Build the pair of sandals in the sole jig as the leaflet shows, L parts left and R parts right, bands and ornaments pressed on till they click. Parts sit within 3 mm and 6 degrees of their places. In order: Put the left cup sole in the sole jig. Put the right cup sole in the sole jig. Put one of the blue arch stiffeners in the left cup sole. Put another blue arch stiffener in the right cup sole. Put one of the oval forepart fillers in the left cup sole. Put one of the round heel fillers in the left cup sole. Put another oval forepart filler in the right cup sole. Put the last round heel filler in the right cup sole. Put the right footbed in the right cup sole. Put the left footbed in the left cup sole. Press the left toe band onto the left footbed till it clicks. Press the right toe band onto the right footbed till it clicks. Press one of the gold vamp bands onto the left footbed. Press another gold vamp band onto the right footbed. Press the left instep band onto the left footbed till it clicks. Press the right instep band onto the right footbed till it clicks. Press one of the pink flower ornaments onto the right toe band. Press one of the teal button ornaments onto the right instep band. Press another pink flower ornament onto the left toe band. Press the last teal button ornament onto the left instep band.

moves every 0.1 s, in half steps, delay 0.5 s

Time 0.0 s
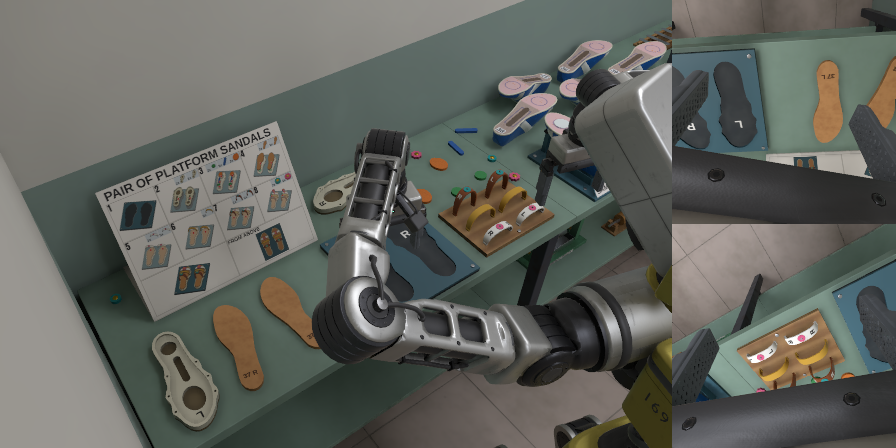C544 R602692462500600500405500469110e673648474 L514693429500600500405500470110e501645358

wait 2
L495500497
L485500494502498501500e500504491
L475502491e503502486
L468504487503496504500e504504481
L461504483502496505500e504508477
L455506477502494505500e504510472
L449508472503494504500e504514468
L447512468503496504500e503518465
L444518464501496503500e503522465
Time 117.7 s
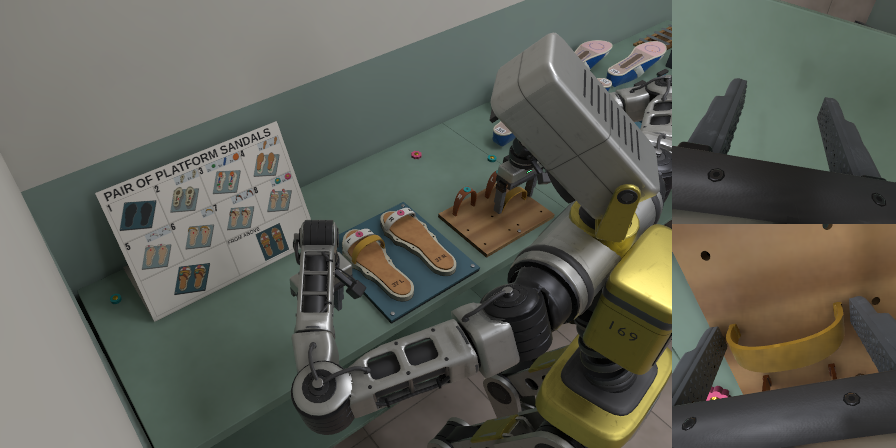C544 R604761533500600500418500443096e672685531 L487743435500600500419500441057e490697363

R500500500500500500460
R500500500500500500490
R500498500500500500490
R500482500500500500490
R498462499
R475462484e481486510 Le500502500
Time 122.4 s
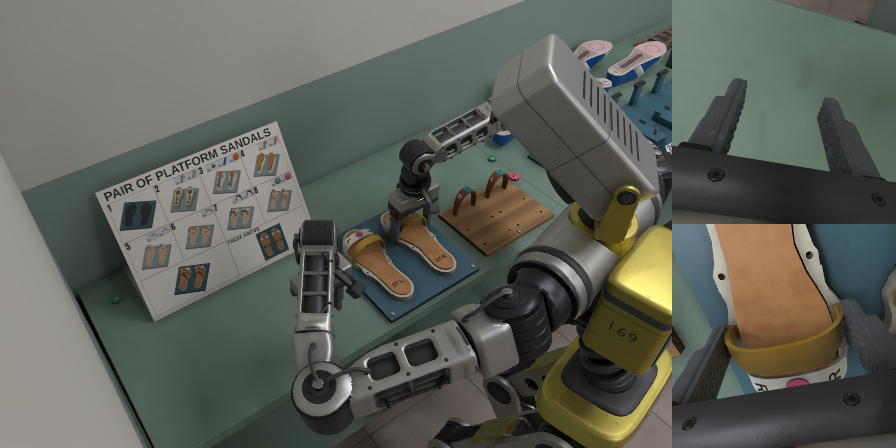C544 R537757507500600500417500444083e603685532 L487743435500600500419500441057e490698363

hold
R500486500
R500468500
R509446508
R523432515
R550440533
R579460551
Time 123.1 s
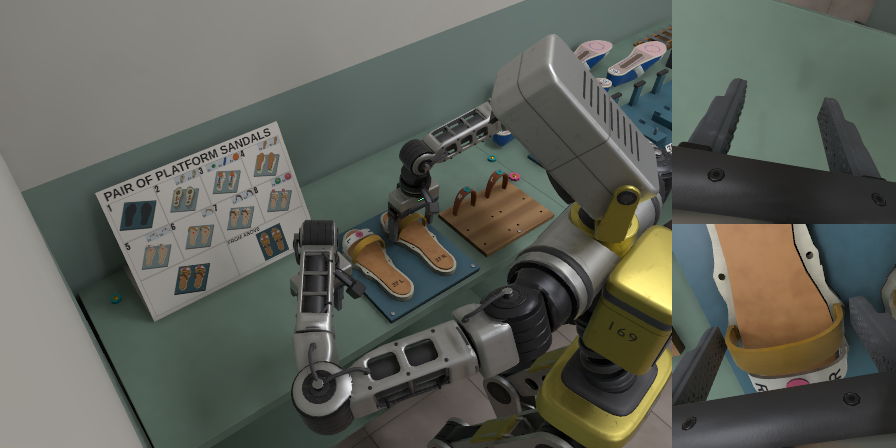C544 R537757507500600500417500444096e603685532 L487743435500600500419500441057e490698363

R597478564
R601486566
R601490566
R601490566e611498503
R601490566e611498494
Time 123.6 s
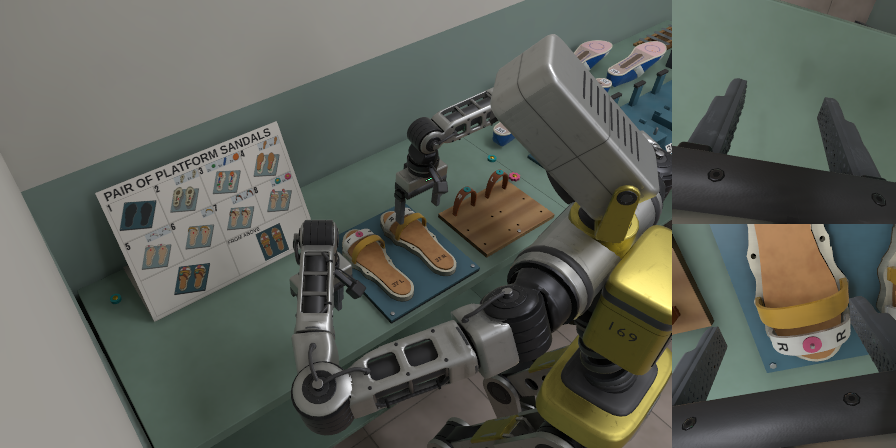C544 R545743512500600500417500444096e616678536 L487744435500600500419500441057e490698363

R601488566
R594492562
R583498556
R563508542
R542516528
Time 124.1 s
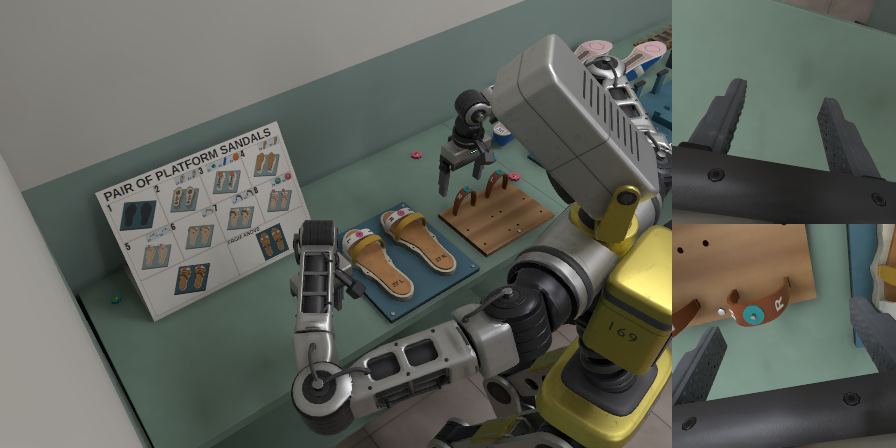C544 R572739529499600500417500444096e647677539 L487744435500600500419500441057e490698363

R520514513
hold
hold
hold
hold
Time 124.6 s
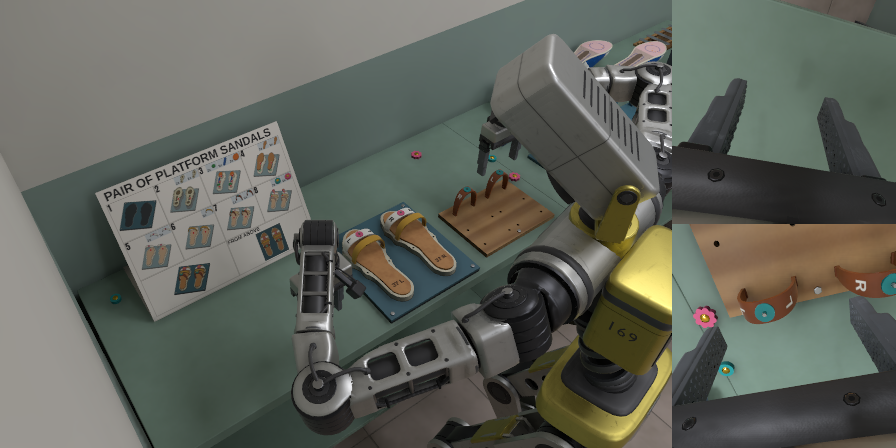C544 R594739543499600500417500444096e666680534 L487743435500600500419500441057e490698363

R499516502500498500480
R497534501
R497554501
R500566500
R502566501
R500556500
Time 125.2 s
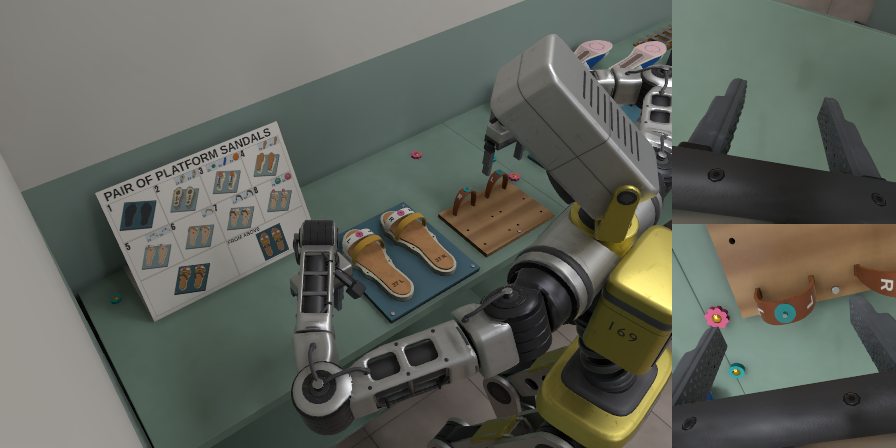C544 R596740544500600500417500444096e667681533 L487743435500600500419500441057e490698363

R500542500
R500530500e493498505
Re495496502
R500504500
hold
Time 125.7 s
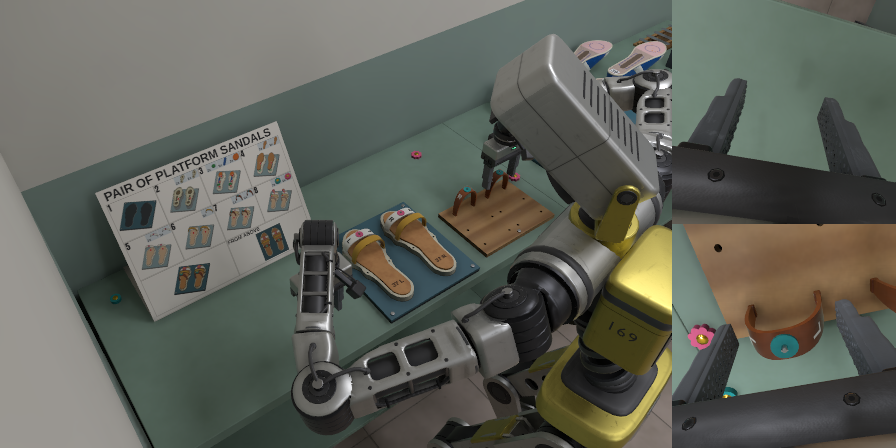C544 R595756545500600500418500443076e665685534 L487743435500600500419500441057e490698363

R500500500
R498498499498500499460
R500498500498500499460
R500500500500500500460
R500500500500500500490
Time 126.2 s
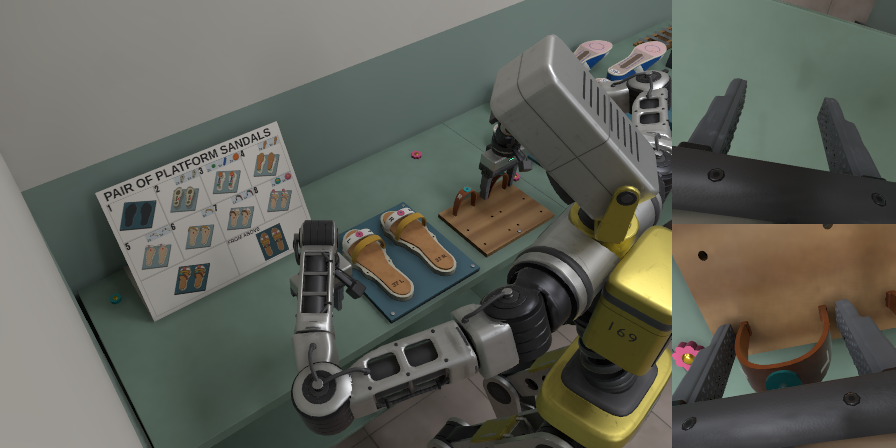C544 R595761545500600500418500443076e664685535 L487744435500600500419500441057e490698363

R500496500500500500490
R500478500500500500490
R500456500
R497432496
R491416488
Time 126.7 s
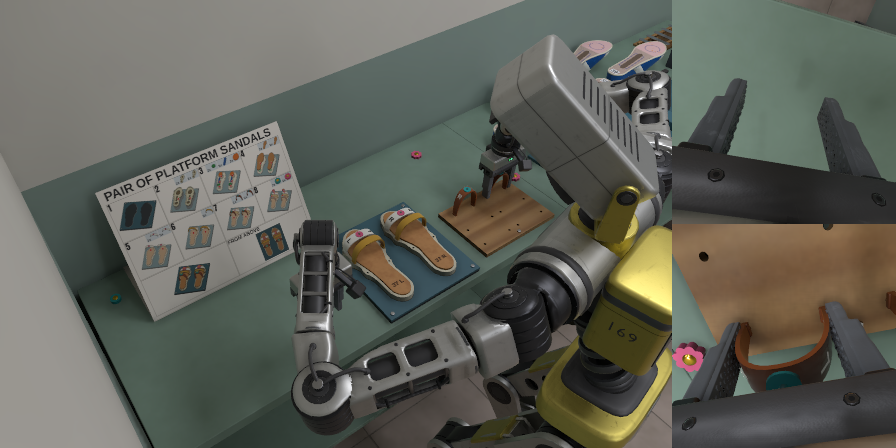C544 R595761545500600500418500443063e663685535 L487743435500600500419500441057e490698363

R473412466
R456418443
R440448423e445472517
R429480410500500500500
R422506406
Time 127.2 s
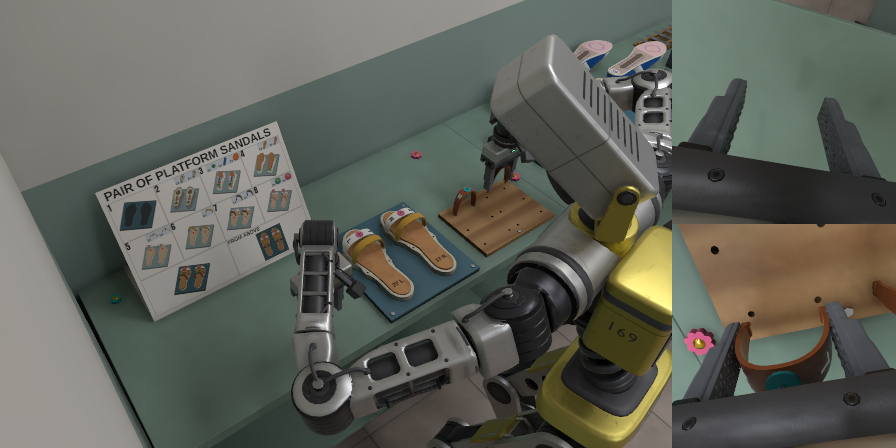C544 R595750544500600500418500443063e665682534 L487743435500600500419500441057e490698363

R418518408
R416520412
R412520416e381494495
R406520422
R402522425
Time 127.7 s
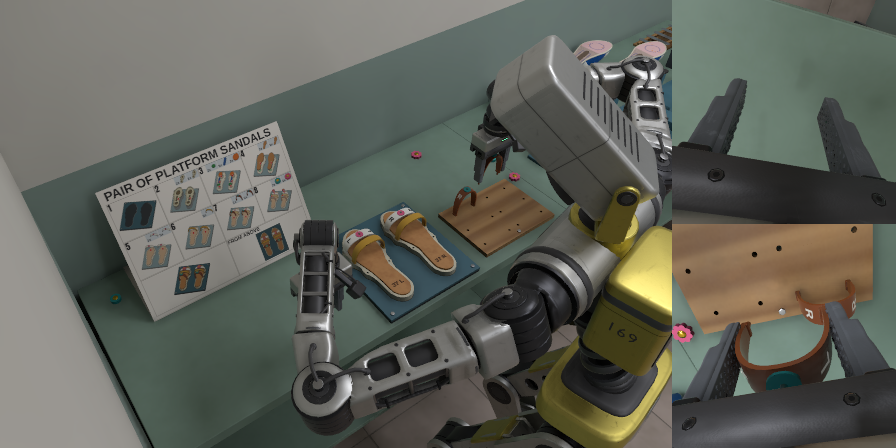C544 R580736526500600500418500443063e648676538 L487744435500600500419500441057e490698363

R399522430
R397520433
R396520437
R395520441
R400520449
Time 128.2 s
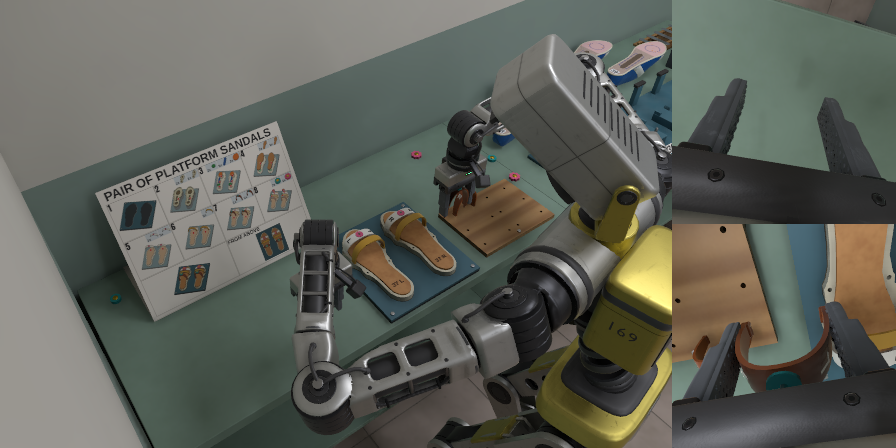C544 R556741503501600500418501443063e615676536 L487743435500600500419500441057e490698363

R413522456
R439526470
R463526484
R483516497
R495506502
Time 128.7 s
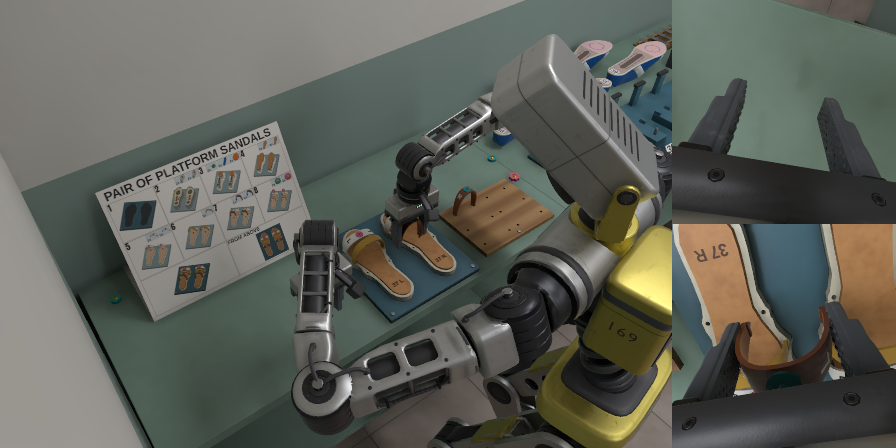C544 R529747486501600500418501443063e587682521 L487744435500600500419500441057e490698363

hold
hold
R500512500
R500524500
R500530500
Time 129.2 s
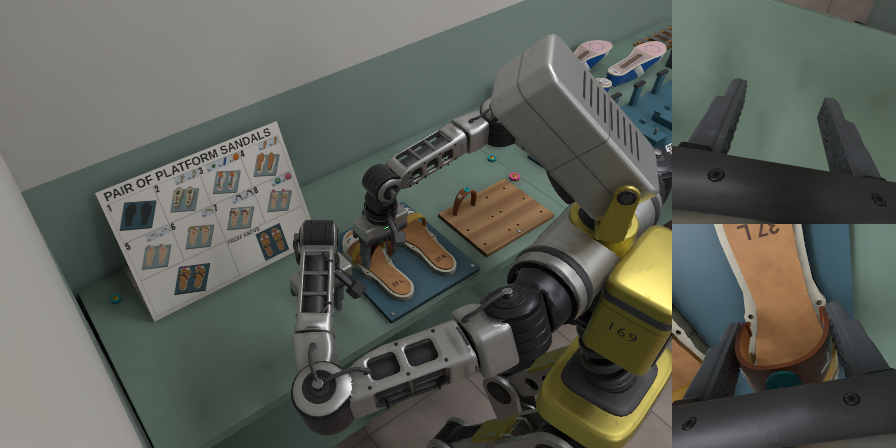C544 R517752480500600500418500443063e580685513 L487743435500600500419500441057e490698363

R500528500
R502528501
R500530500
R500532500
R502530501
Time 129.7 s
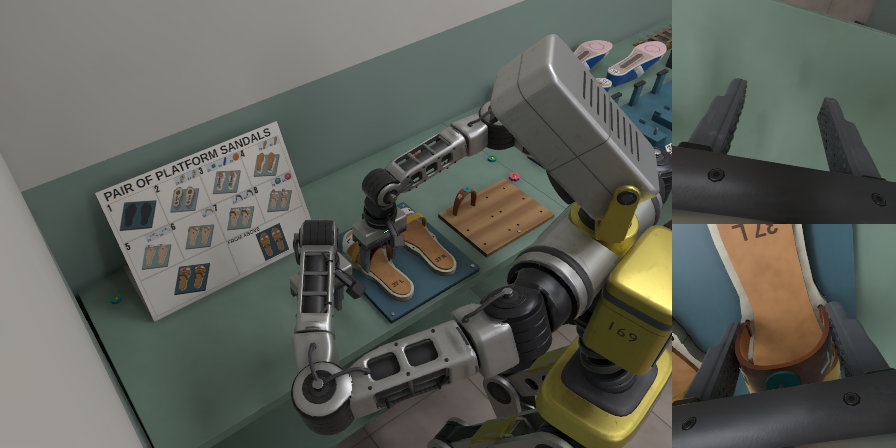C544 R517756480500600500418500443063e579687513 L487743435500600500419500441057e490698363

R502518501
R502508501
R500506500
R500504500
hold
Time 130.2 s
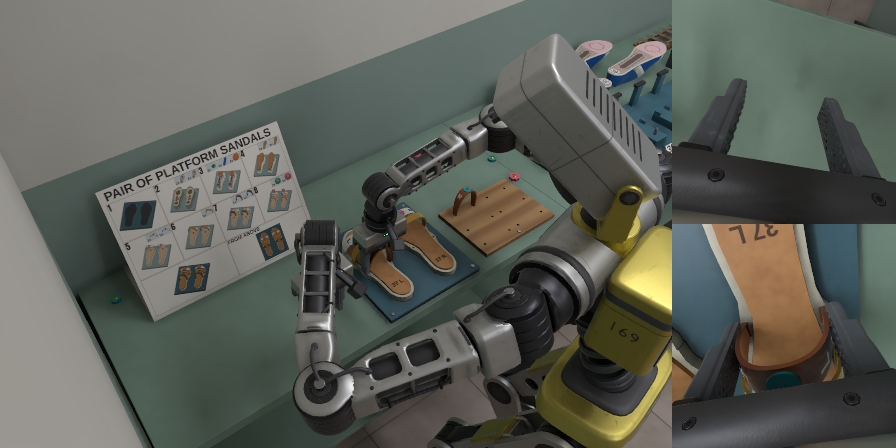C544 R517757480500600500418500443063e579688512 L487743435500600500419500441057e490698363

hold
R500500500
hold
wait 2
R500500500500500500514
hold
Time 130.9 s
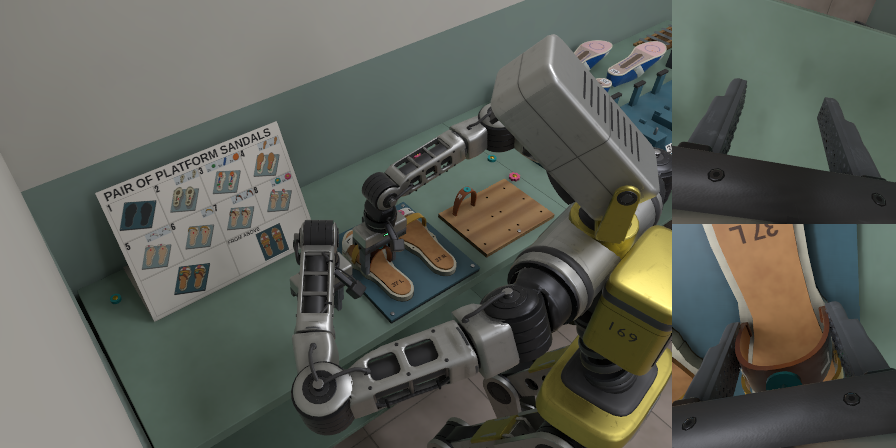C544 R517757480500600500418500443063e579688512 L487743435500600500419500441057e490698363

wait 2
R500494500
R500478500
R501458503
R506436506
R517420514
R539416533
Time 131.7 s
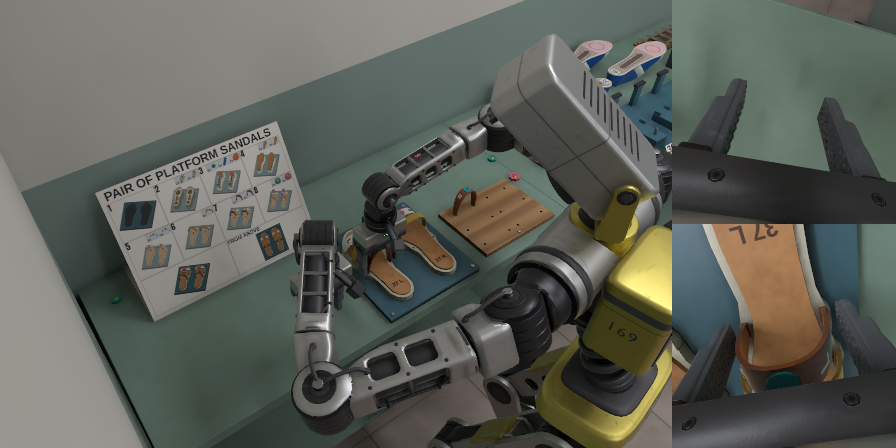C544 R517757480500600500418500443077e579688512 L487743435500600500419500441057e490698363

R558428551
R575454567
R584480575
R587500578
R588512577
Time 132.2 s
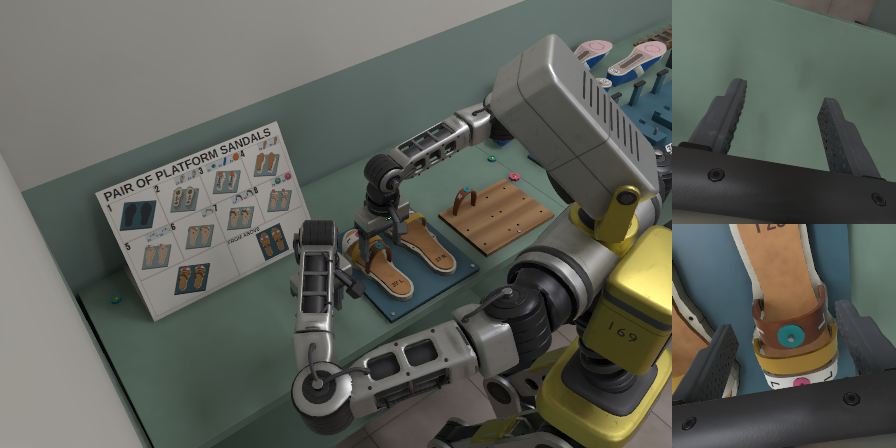C544 R519742482500600500418500443077e584678518 L487744435500600500419500441057e490698363

R588518577
R588518577
R588518577e605506525
R582516574e597506515
R575514567e587506508
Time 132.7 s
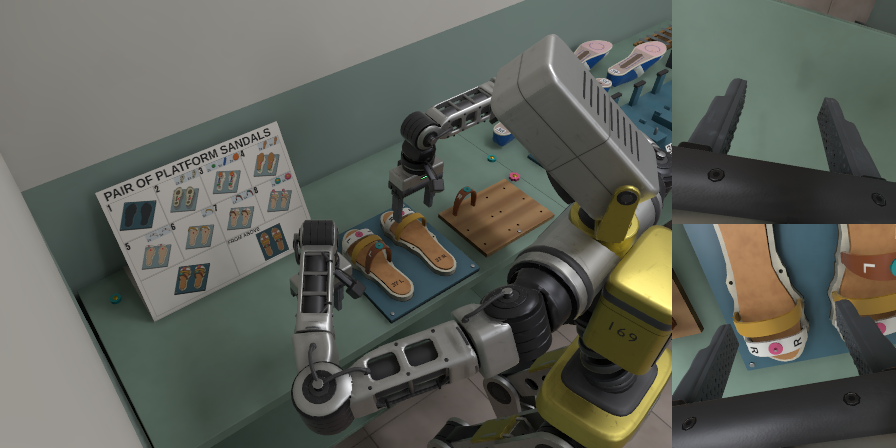C544 R541734501499600500418500443077e608676534 L487743435500600500419500441057e490698363

R564514557
R547510543
R528506527
R512502511
hold
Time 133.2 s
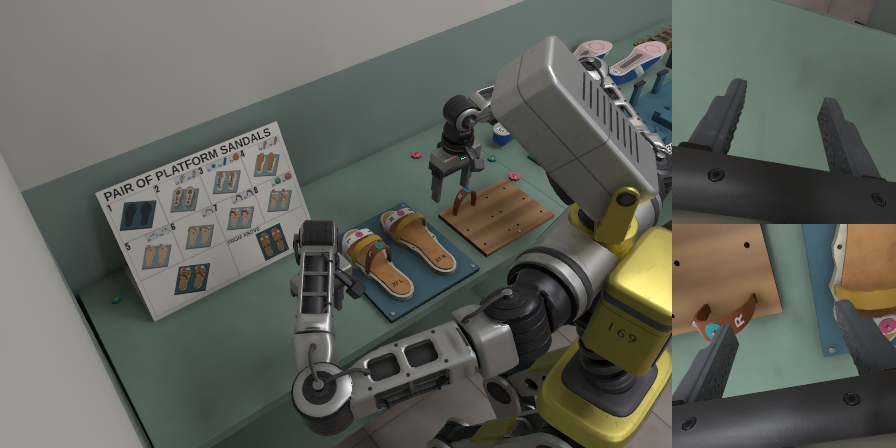C544 R564738521500600500418500443077e636678540 L487743435500600500419500441057e490698363

R500500500
hold
R500506500
R497520501
R497540501
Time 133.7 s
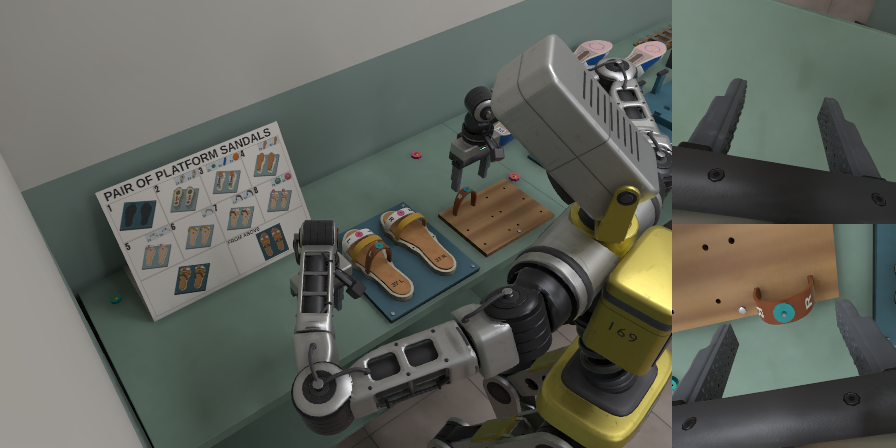C544 R573740529500600500418500443077e644679539 L487744435500600500419500441057e490698363

R500558500
R500566500
R500564500
R500554500
R500538500
R500524500
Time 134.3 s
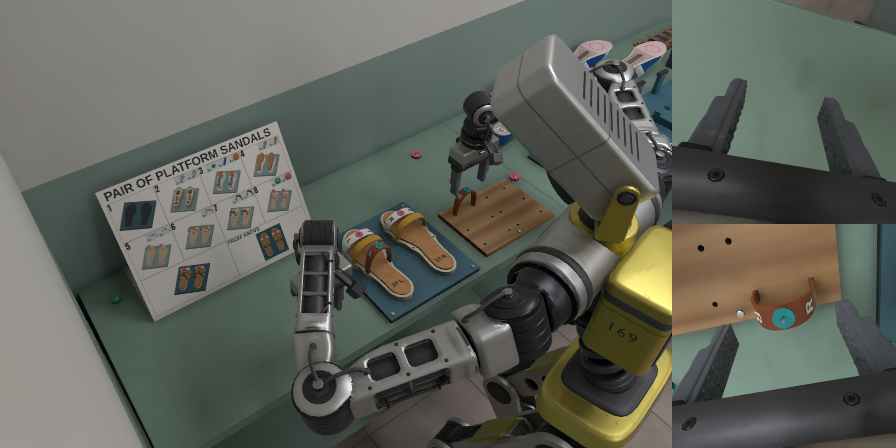C544 R573746529500600500418500443077e643682539 L487744435500600500419500441057e490698363

R500512500
hold
hold
R500500500500500500460
R500500500500500500460
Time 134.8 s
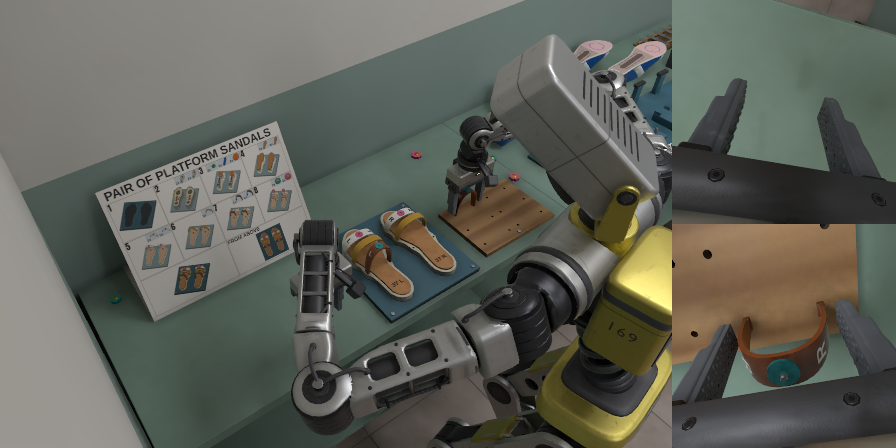C544 R573760529500600500418500443077e642688540 L487743435500600500419500441057e490698363

R500500500500500500460
R500500500500500500490
R500498500500500500490
R500482500500500500490
R501460498
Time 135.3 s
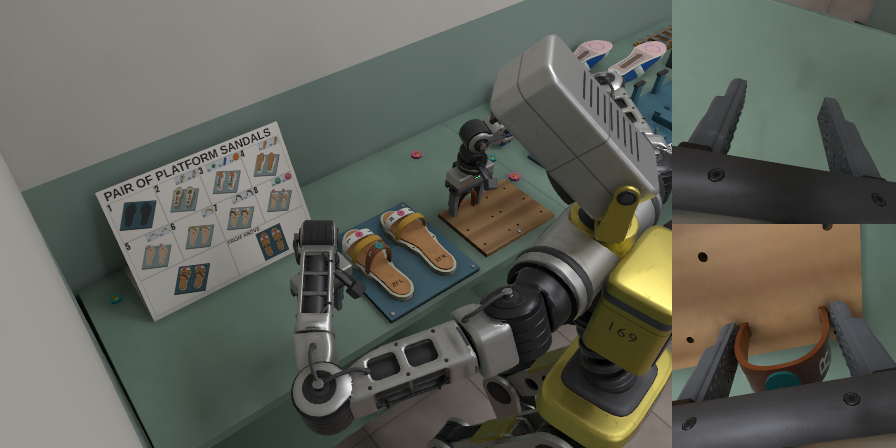C544 R573761529500600500418500443063e642688540 L487743435500600500419500441057e490698363

R496440486
R491430467e491468500
R479448435e468472500 Le500498500
R466478405
R445502398
R423508409
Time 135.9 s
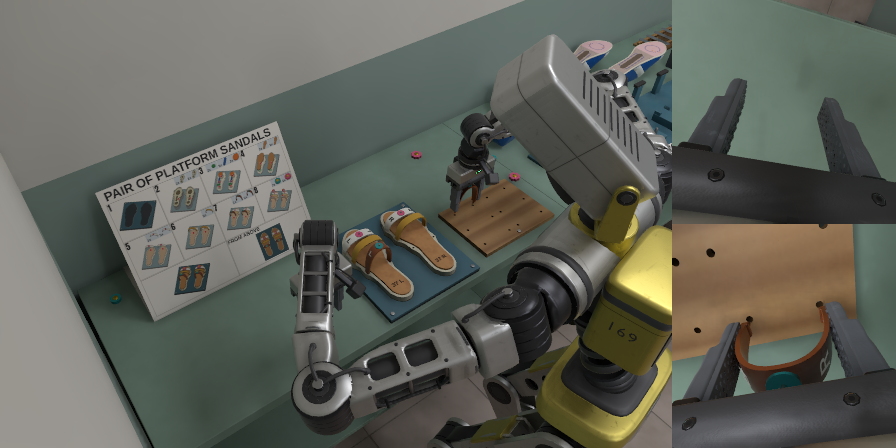C544 R572753528500600500418500443063e642685540 L487743435500600500419500441057e490698363

R410512431
R407512453
R429518472
R456524484
R480520495
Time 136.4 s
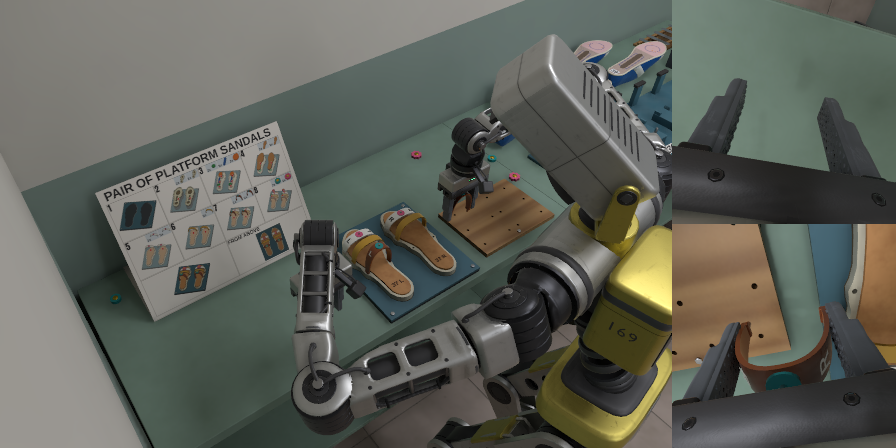C544 R560747506501600500418501443063e623682538 L487743435500600500419500441057e490698363

hold
hold
R500500500
hold
R500510500500502500500e498498499
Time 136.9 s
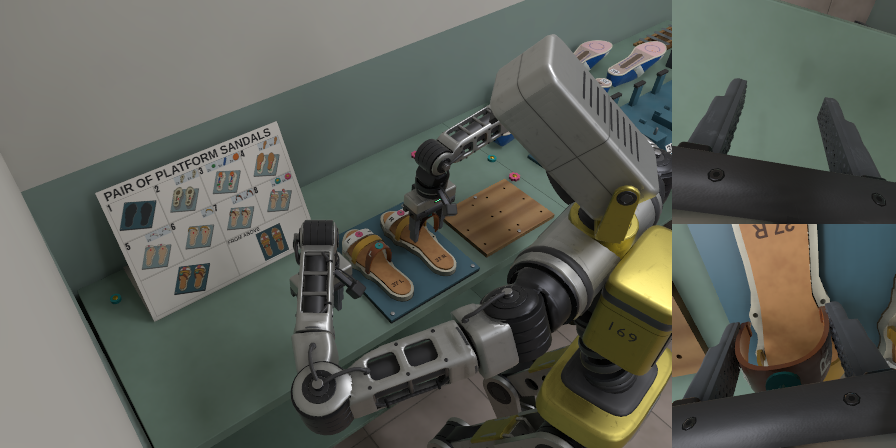C544 R544752498500600500418500443063e606686533 L487743435500600500419500441057e490698363

R500522500
R500528500
R500528500
R500526500
R500530500502500501500
R500532500
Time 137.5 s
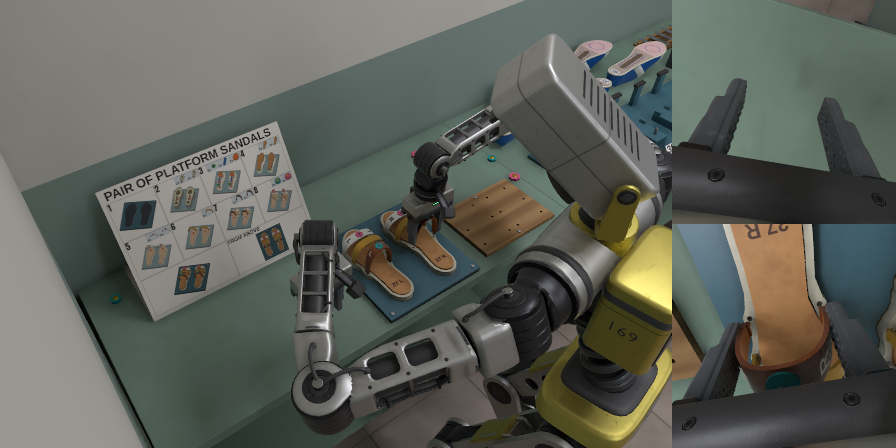C544 R544755498500600500417500444063e606686533 L487743435500600500419500441057e490697363

hold
R502522501
R500508500
R500506500
R500504500
